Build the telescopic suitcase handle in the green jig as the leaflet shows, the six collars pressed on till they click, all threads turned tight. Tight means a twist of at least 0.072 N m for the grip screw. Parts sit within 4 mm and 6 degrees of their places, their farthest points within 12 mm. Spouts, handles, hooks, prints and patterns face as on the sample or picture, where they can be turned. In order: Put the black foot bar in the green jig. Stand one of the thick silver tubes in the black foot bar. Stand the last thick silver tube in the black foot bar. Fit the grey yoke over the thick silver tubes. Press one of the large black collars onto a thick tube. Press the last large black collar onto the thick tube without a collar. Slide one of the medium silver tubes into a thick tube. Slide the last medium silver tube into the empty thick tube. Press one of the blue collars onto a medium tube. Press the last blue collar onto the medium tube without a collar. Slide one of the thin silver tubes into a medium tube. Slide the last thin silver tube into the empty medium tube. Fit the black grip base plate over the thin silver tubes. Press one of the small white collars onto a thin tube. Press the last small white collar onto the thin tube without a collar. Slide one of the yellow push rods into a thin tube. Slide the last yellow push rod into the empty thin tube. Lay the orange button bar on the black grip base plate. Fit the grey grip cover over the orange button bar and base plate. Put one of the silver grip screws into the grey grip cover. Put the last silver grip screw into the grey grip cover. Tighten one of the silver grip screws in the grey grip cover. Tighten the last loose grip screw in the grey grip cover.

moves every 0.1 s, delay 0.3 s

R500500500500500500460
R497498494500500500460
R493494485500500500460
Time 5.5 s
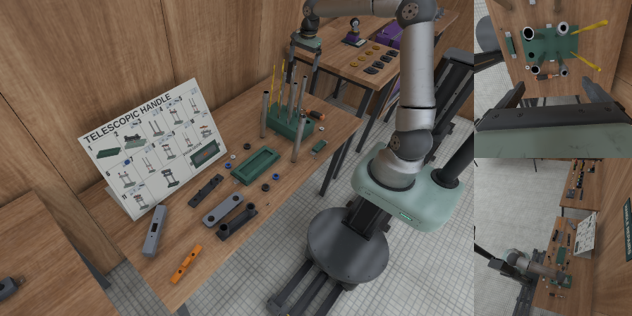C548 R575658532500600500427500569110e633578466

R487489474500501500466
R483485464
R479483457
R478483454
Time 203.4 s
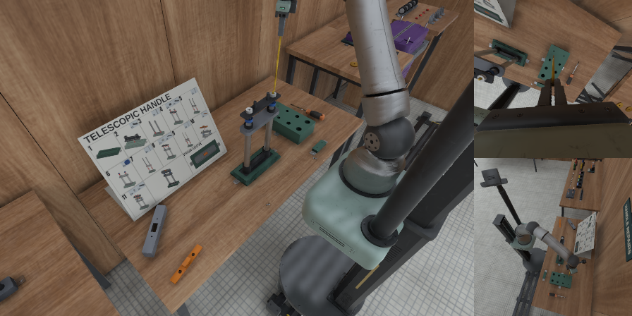C548 R545621525500600500524500597005e577551441

R475471461
R475472462
R475472462
R475471462
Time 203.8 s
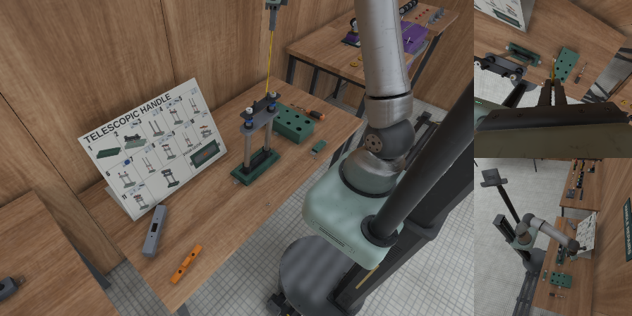C548 R534608508500600500524500597005e576542428

R475471461
R475471462
R475471462
R475472462
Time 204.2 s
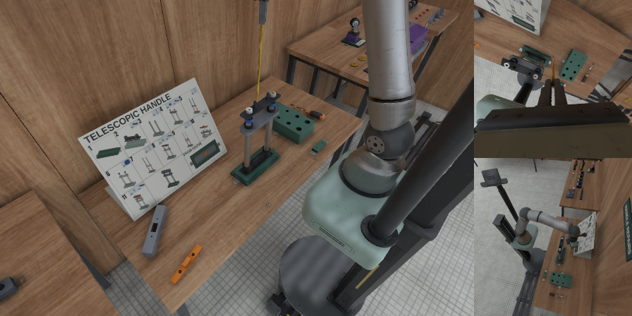C548 R523595491500600500524500597005e577538417

R476471461
R476472462
R476472462
R482472460
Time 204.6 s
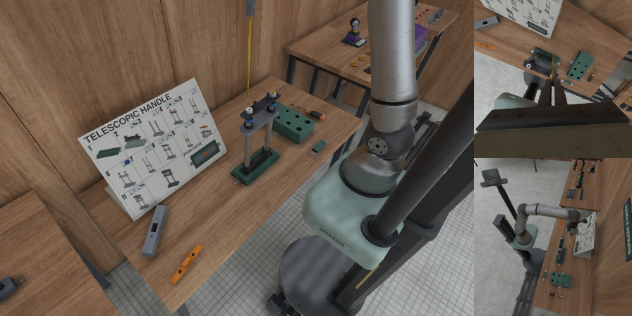C548 R513582474500600500524500597005e576535410

R492475459
R514483465
R532494475
R531505485
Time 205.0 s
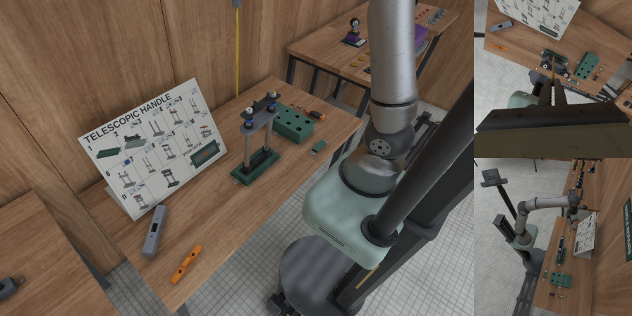C548 R503570456500600500524500597005e574534405

R518513492
R506511497
hold
hold
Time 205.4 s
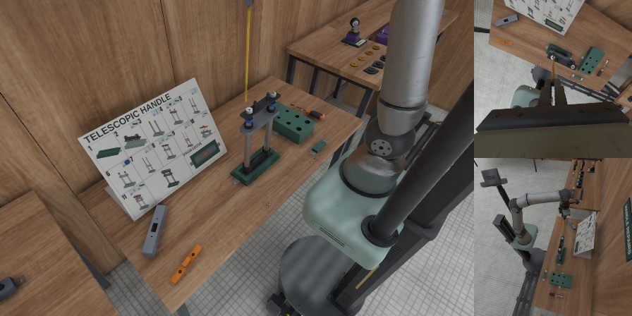C548 R513567444500600500524500597005e587529394

hold
hold
hold
R500501500
